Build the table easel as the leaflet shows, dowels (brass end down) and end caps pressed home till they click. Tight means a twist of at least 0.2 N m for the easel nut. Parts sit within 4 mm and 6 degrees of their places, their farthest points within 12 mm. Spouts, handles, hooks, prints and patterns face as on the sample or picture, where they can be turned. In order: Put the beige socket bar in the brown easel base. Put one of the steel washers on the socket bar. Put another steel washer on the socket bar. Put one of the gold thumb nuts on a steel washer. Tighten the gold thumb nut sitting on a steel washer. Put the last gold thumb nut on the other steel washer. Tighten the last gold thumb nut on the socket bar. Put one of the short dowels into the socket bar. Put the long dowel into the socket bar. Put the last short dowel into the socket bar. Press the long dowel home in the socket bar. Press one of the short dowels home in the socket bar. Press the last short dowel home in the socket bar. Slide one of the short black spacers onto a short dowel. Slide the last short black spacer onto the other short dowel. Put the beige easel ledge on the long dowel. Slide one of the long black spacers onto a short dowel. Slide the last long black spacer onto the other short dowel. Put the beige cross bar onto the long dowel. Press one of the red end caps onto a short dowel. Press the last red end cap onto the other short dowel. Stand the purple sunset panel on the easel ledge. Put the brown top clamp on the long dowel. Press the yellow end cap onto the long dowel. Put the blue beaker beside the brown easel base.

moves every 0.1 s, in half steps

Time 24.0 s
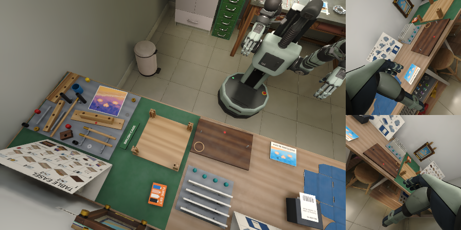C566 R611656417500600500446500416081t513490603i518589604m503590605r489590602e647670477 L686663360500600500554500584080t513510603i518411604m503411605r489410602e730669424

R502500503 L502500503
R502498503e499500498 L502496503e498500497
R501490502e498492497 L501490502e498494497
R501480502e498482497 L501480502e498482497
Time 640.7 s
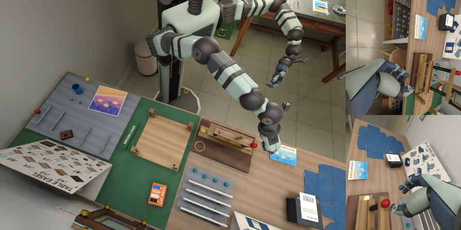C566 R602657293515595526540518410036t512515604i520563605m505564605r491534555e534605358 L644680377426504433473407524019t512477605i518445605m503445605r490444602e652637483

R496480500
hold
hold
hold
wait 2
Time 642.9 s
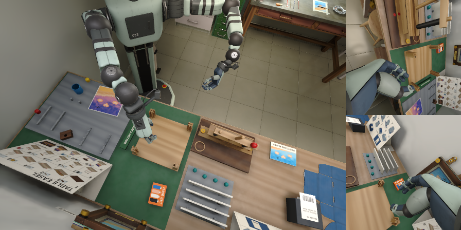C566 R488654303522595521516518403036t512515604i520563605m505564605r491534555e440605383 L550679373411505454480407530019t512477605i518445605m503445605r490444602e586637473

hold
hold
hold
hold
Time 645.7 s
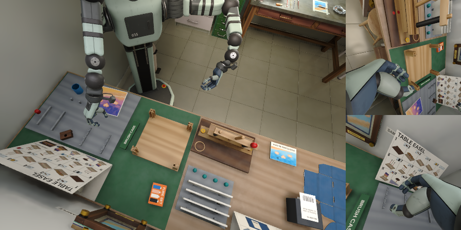C566 R426678323520597491427509432038t512514604i520564605m505565605r491534555e437584402 L550680373411504455480407530019t512477605i518445605m503445605r490444602e586637473

R422528529497534503500
R422528527497534503500
R421528528497534503500
R424528528499534501500
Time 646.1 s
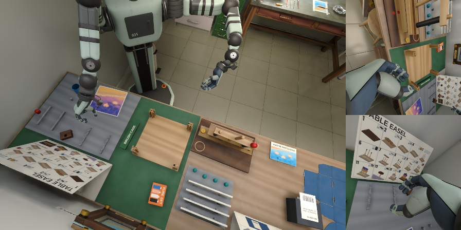C566 R410684329515598485412506452038t512514604i520564605m505565605r491534555e435586398 L550680373411504455480407530019t512477605i518445605m503445605r490444602e586637473

R424528528499536501500
R424528528497536503500
R424528528496534504500
R424528528497534503500
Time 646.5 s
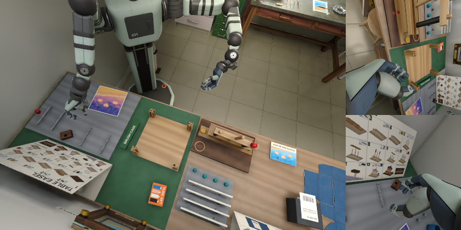C566 R394690334509597480403504476038t512514604i520564605m505565605r491534555e431589393 L550680373411504455480407530019t512477605i518445605m503445605r490444602e586637473

R421528528497534503500
R422530527497534503500
R424528528497534503500
R424528528497534503500
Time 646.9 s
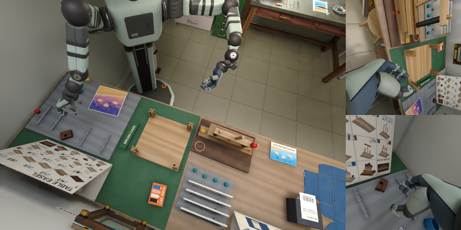C566 R377696340502597476400502501038t512514604i520564605m505565605r491534555e425593387 L550680373411504455480407530019t512477605i518445605m503445605r490444602e586637473

R424528528497536503500
R424528528497536503500
R424528528497534503500
R422528527497534503500
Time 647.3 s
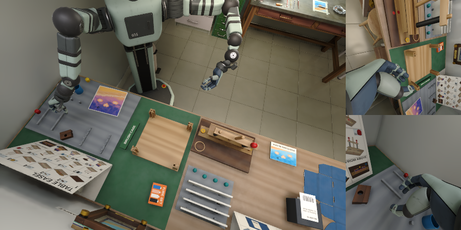C566 R361702345494597475404500527038t512514604i520564605m505565605r491534555e416599381 L550680373411504455480407530019t512477605i518445605m503445605r490444602e586637473

R425528527497534503500
R425528527497534503500
R425528527497534503500
R424526528497534503500
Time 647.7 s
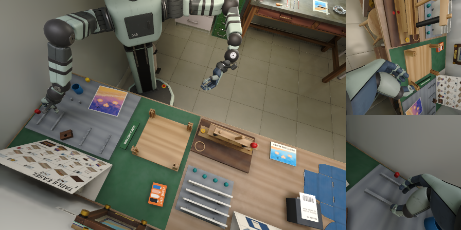C566 R345708350486596476413499550038t512514604i520564605m505565605r491534555e406607376 L550680373411505455480407530019t512477605i518445605m503445605r490444602e586637473

R424526528497534503500
R425528527497534503500
R425528527497536503500
R425526527497534503500
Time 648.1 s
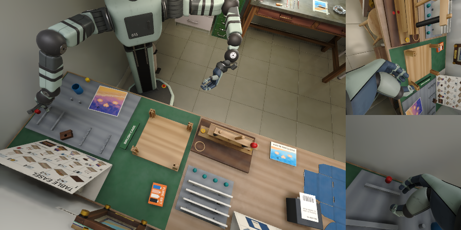C566 R331714355479595478426499568038t512514604i520564605m505565605r491534555e394616374 L550679373411505455480407530019t512477605i518445605m503445605r490444602e586637473

R424526528497534503500
R425526527497534503500
R429526525496532502500
R436524523496528502500
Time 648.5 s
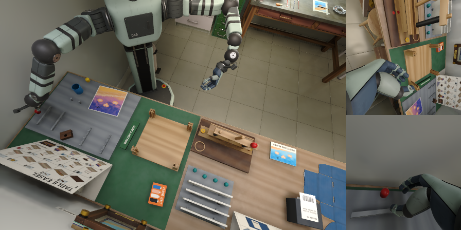C566 R313720361472594483448500586038t512514604i520564605m505565605r491534555e382627375 L550679373411505455480407530019t512477605i518445605m503445605r490444602e586637473

R451518518497522503500
R469510510499514501500
R486504506499508501500
hold
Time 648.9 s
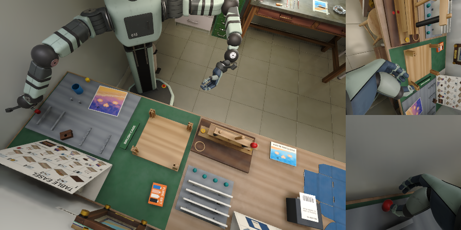C566 R305723363469594486459500591038t512514604i520564605m505565605r491534555e377634376 L550679373411505455480407530019t512477605i518445605m503445605r490444602e586637473

hold
hold
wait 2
R501498501
R504498501
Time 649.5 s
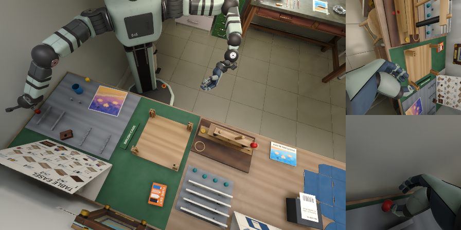C566 R305723363469594486459500591038t512514604i520564605m505565605r491534555e377634376 L550679373411505455480407530019t512477605i518445605m503445605r490444602e586637473

hold
hold
hold
R499506499
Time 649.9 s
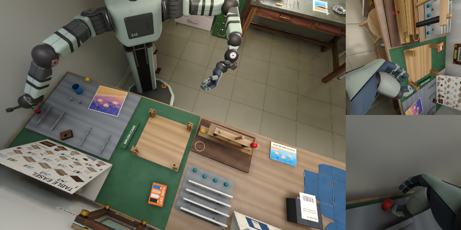C566 R305723363469594486459500591038t512514604i520564605m505565605r491534555e377633376 L550679373411505455480407530019t512477605i518445605m503445605r490444602e586637473

R496516496
R494530492
R494538489
R495538490
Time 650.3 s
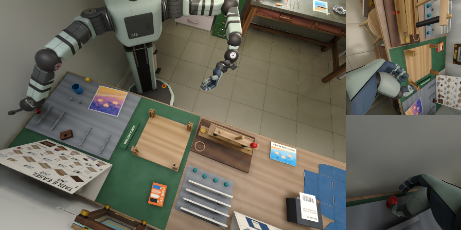C566 R304729361469594486459500591038t512514604i520564605m505565605r491534555e377640376 L550679373411505455480407530019t512477605i518445605m503445605r490444602e586637473

R494530495
R496518499
R499510501
hold
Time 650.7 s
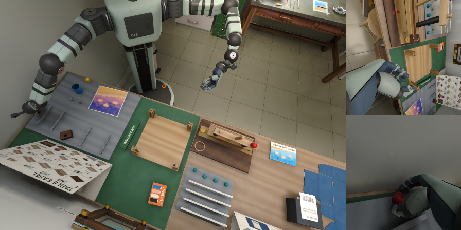C566 R304734360469594486459500591038t512514604i520564605m505565605r491534555e376646376 L550679373411505455480407530019t512477605i518445605m503445605r490444602e586637473

hold
Rt500501500i500499500m500499500
Rt500505500i500496500m500496500
hold
Ri500496500m500496500
Rt500504500i500496500m500496500
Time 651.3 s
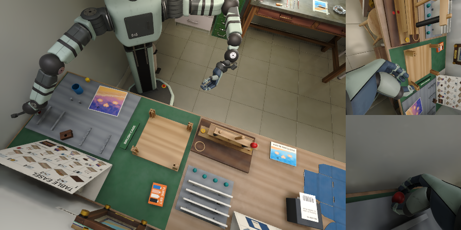C566 R304734360469594486459500591029t512518604i520560605m505560605r491534555e376646376 L550679373411505455480407530019t512477605i518445605m503445605r490444602e586637473

Ri500496500m500496500
Rt500503500i500496500m500496500
Rt500503500i500496500m500496500
Rt500503500i500496500m500496500
Rt500499500i500496500m500501500
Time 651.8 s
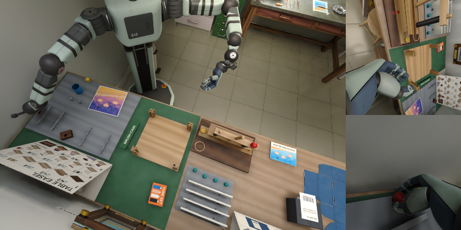C566 R304734360469594486459500591022t512521604i520555605m505556605r491534555e376646376 L550679373411505455480407530019t512477605i518445605m503445605r490444602e586637473

Rt501504499i500499499m500499499
Rt501512497i499497499m500496498r500500498
Rt502518495i499495498m500492497
Rt501513497i499495499m500494499r500500497
